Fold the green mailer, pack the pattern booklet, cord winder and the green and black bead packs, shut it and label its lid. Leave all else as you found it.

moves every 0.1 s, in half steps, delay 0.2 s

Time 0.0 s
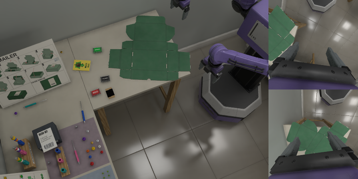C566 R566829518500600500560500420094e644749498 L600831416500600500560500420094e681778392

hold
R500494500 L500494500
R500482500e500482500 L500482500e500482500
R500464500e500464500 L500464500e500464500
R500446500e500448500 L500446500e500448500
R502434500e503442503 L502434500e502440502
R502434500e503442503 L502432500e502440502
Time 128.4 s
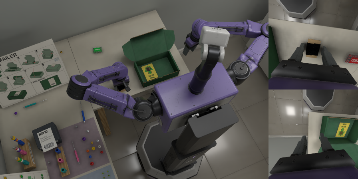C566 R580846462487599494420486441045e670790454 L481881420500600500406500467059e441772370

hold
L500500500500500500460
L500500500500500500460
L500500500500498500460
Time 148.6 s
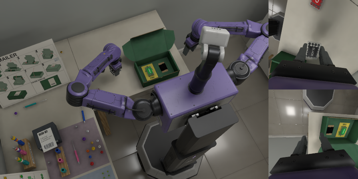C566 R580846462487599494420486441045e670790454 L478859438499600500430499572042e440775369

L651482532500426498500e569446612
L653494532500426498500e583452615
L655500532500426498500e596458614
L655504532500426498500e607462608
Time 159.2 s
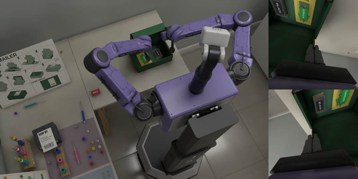C566 R546847492483579559403498474006e636788470 L499846473472579554412501452006e464757398

R490534547550484513500 L480538545546514525500
R495530532545484510500 L485534529540514523500
R500528518541486507500 L490532516536512522500
R501520506529492507500 L494524507525508516500
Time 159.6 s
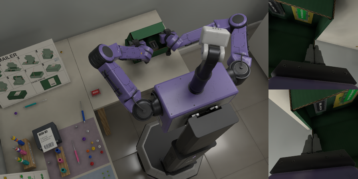C566 R543852501472555579405497469006e636795470 L496852482466555576410503457006e465766405

hold
R500504500506498501500
hold
R500500500
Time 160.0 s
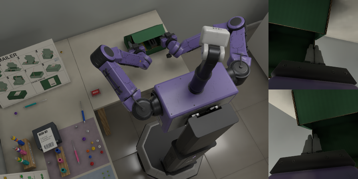C566 R543855503467541585407498464006e636799470 L495855483466541585408502462006e465771407

hold
L499504504500500502510
hold
hold
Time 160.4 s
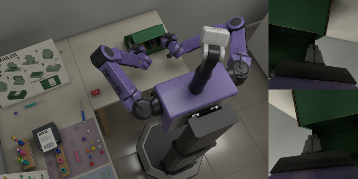C566 R543856503466541585407499464006e636798470 L495855483466541585408502462007e466771407

hold
L506490483
L519476451
L532460421498498502500e469496473
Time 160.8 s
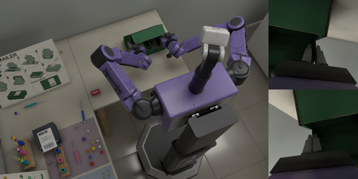C566 R543856503466541585407499464006e637798470 L495856483465540585408501462016e466771407

L538448402496498501500e465494465
L535436405476502505514e464460449
L528424418446516513500e478412425
L529422443424528518534e488392415
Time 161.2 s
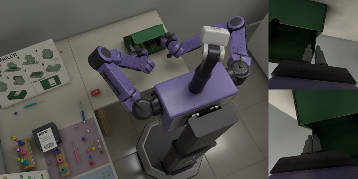C566 R543856503466541585407499463006e637798470 L500849471465542584408500461016e461769402

L531428470421538521500
L535438491428544519509
L534444505435546516500
L533450520438548513510e510478490
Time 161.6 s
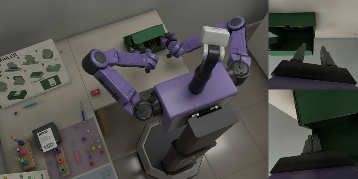C566 R543855503466541585407499463006e637798470 L505838462470568567405479479060e460753390

L536458533440552511500e513498515
L537466543443554508512e516514536
L538472549444556504500e523524552
R500502500504498501500 L541480554447558500512e533532563
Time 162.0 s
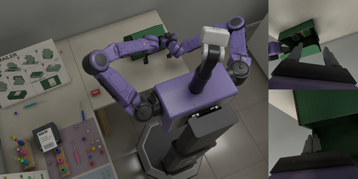C566 R543855503466541585407499463006e637798470 L510830465479586547406469515081e462751391

R500504500508496500500 L545492557449558497500e543542575
R502508500510494500500 L548502560452560495500e554552582
R502508502512492501500 L550508562455560492500e563560586
R502508502510492502500 L546516559457560488500
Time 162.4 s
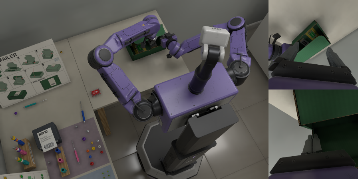C566 R543856503465539585407500462006e637799470 L516827474490597523417479552093e468757402

L539524554462558485500
L530530548467556484500
L525534544469556483500
L518540537475546484500
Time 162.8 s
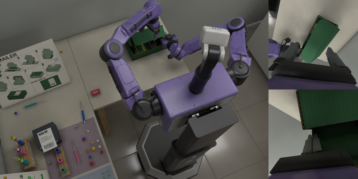C566 R543857503461534586409501459006e638799470 L524830484500600500439500579093e480768415

L511546523
L504550509
L500552502500504500500e501530506
L498544500e495526503
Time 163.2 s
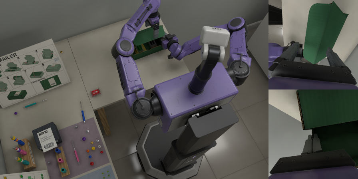C566 R543857503461534586409501458006e638799470 L527836489506599485460516590093e489777421

L500528502
hold
hold
hold
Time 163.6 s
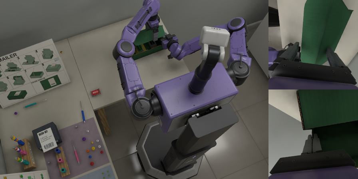C566 R543857503461534586409501458006e638799469 L527843489506599486461516591093e489781421

hold
hold
R500502500500500498510
R500502500500500498507
hold
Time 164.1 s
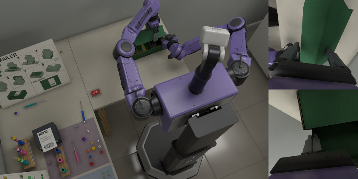C566 R543857503461534586409501458010e638799470 L527843489506599486461515591093e488781422

hold
R508490481
R525476444e528508492
R552470423483500494500
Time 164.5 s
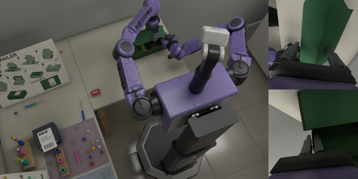C566 R543857503461534586409502458013e638799470 L527843490506599486461515591093e488781421

R583476422450496485500
R599496461426494475497 L500500498
R595520515414492473500 L501502496
R563536567415490477490e562446469 L501504496
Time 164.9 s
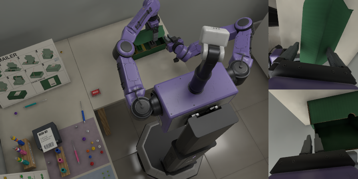C566 R555854492464553576410500457010e651794466 L527843489506599486461515591094e488781422

R517540606423488487500e503466497 L501506496
R475530630435488496500e450484524
R447514644447490500500e409492539 L500508498
R433508643456492503500e384510544 L501506496
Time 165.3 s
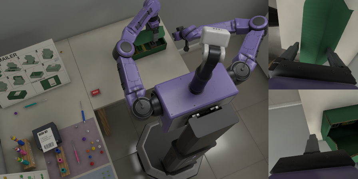C566 R561861506468585543412490454000e656787464 L527843489505599486461515591093e488781421

R426512631460494503500e364534541 L501506494
R418520609462494506500e352554530 L501506494
R411532578462492512500 L501506496500500500500
R405538549464490523500 L501506496
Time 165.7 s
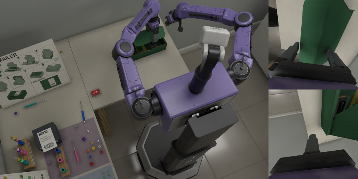C566 R550863528466592520414478454000e635790470 L527844488505599486461515591094e487781421

R399536510470486541500 L501506494
R398528479480486553500 L501506494500500498500
R424518465490488547500 L504506493
R453510465 L503506495
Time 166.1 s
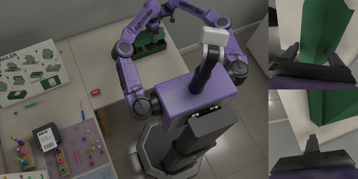C566 R534868532449586500423455454000e615803470 L527845488505599487461514591094e487781421

R478508469 L500506498500498500500
R490508469499500504500 L499508504500500500486
R495506476 L496510507
L495510511500500500481
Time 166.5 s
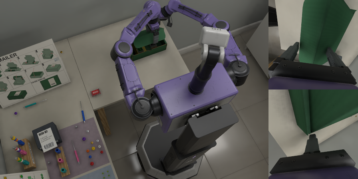C566 R528870527439579497431445453000e617806470 L527846488505599488461514591087e486781421

L495512511509500504500
L496516507521500509492
L497516505530500513500
L497514505534500514493
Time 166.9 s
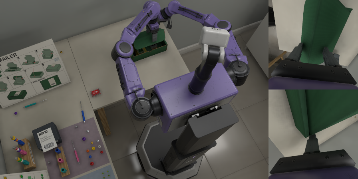C566 R527870525439579497431445454000e619806470 L527847489503600492461509592061e486781421

L497514505534500514500
L499514506532500513493e474484486
Re498504500 L500518502530500513500
L500522498530500513497
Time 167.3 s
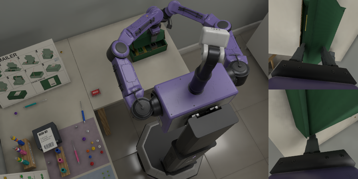C566 R528870525439579497431445454000e619806470 L526850490495599511461488591049e481777418

L503526495528500512500
L504528491526500510500
L504522493519500508500
hold
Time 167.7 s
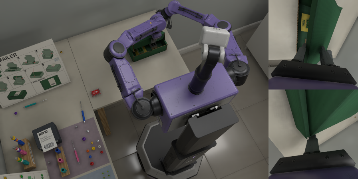C566 R527870525439579497431445454000e619806470 L527853490488595527462470588047e479775416

hold
hold
hold
L500510498505500503500
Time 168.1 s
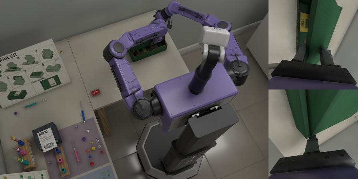C566 R527870525439579497431445454000e619806470 L527854489486594532463465586047e479774416

L501518496513500505500
L501524494517500508500
L502526492517500508500
L501522494513500507500
L501518494505500503503
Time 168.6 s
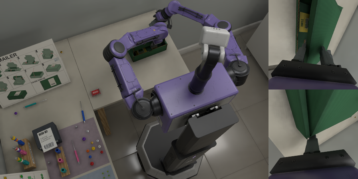C566 R528870525439579497431445454000e619806470 L527857488483591539464458583047e479773416

L504514491483500492500e493520503
L505510487459500483505e491532504
L505512485449500478500e494540507
L505514485449500478505
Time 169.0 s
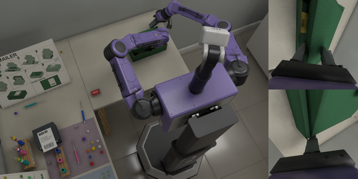C566 R528870525439579497431445454000e619806470 L528859487483591539464458583057e479775417

L507518485455502480500
L507518485461502483505
L507518489469500485500
L504518493476500488500
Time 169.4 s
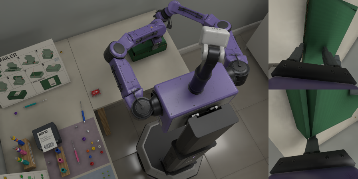C566 R527870525439579497431445454000e619806470 L529861485494599513461485591068e479780418

L503518497
L500518498
L500518498496500499500
L500516498
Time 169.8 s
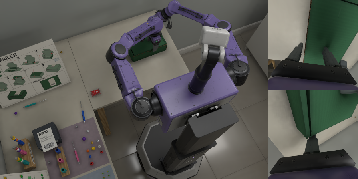C566 R527870525439579497431445454000e619806470 L529864484500600501460499592068e481784419

hold
hold
hold
R502472509523474487500 L503468495e495490497
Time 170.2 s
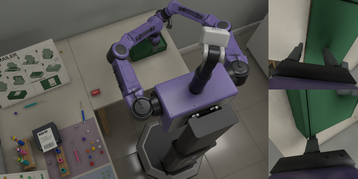C566 R528870525439579497431445453000e619806470 L529865484499600502460498592068e481784419

R503442515544448475500 L497430487495504497500
R506416512561426464500 L459420474494524490500
R507410497563416459500 L411438458494546482500e404490446
R508416473559410456500e493434505 L375464444495558476500e377514425
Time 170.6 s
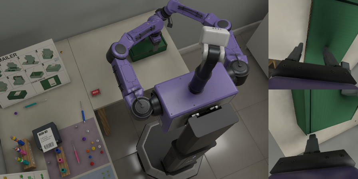C566 R528865527445584499436458435000e617800471 L529859483500600500462500592068e478781417

R507426452556408453500e500438502 L362478439496560472500e373526408
R508438436548406451500e498442502 L359482434500556473500e382526396
R510444426542404450500e495444497 L362484430504552474500e392526386
R514446421536402447500e485448495 L365484425510546475500e402528378
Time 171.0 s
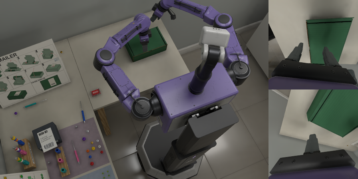C566 R529851522466594507473497404000e616790471 L510852474512599496491505600068e458783404

R511450423530406447500e479454493 L366486421512538474500e414528370
R506464444519432461500 L367488417516532475500e428528365
L368488413518526475500e440526357
R502496490502486490500 L373490408519520478500
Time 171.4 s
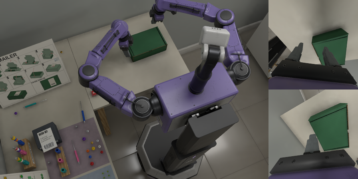C566 R531843510488598515529518406000e614782470 L488850462525597497517499599068e443788383

L378490405521514478500
L381492400523510479500
R500500498 L382492394528504477500
L387492389530500478500
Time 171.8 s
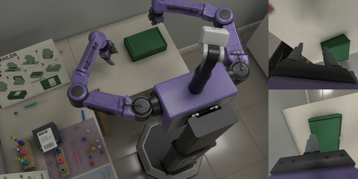C566 R531841508493598516540518410000e613781470 L468848447538593505527484595068e437791359

L392492386529494480500
L399492381529490482500
L404492378531486482500
L409492375530484484500
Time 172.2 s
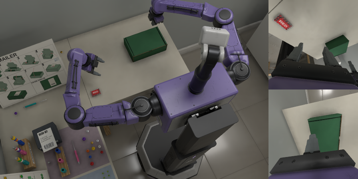C566 R531841508493598516540518410000e613781470 L449847429548585520523466591068e439792334

L412492372528476484500e555498383
L418494371512452472500
L424496370495426456496
L430494372482410441500
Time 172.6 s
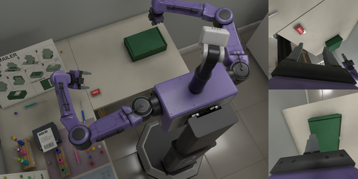C566 R531841508493598516539518410000e613781470 L434846409553575539509449586068e448792313

L433494370478402434493
L435494369477402427500
L437494367476402423496
L440494364477404419500
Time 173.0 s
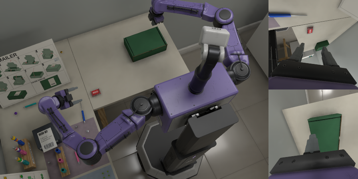C566 R531841508493598516539518410000e613781470 L423845388550563560452463579060e459790300

L443494362480406416496
L445492361483408412500
L445492359483410410496
L446492357486412409500
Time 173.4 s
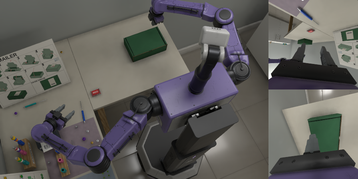C566 R531841508493598516539518410000e613781470 L413844365537550578409505541052e466786294

L448490355487414409496
L448490355489416410500
L448490355489416410495
L448490355491418410500
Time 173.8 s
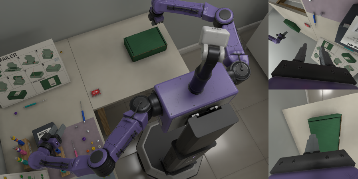C566 R531841508493598516539518410000e613781470 L404843342519542589416554492044e470783292

L450494366491418410496
L458522413493416412500
L471548463492418416495
L484550497495438439500
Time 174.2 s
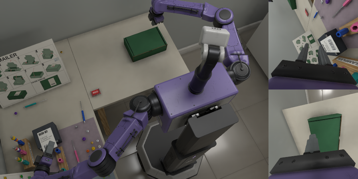C566 R531841508493598516539518410000e613781470 L396841318498543590466585459035e469782293

L495532505
hold
hold
L500502500498500500500
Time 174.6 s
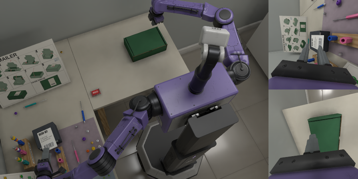C566 R531841508493598516539518410000e613781470 L393848316483548586508588453030e470778293

hold
hold
hold
hold
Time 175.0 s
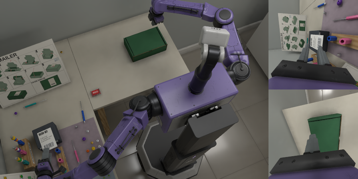C566 R531841508493598516539518410000e613781470 L393848316483549586509587452030e470778293

hold
L500500502
hold
hold
hold
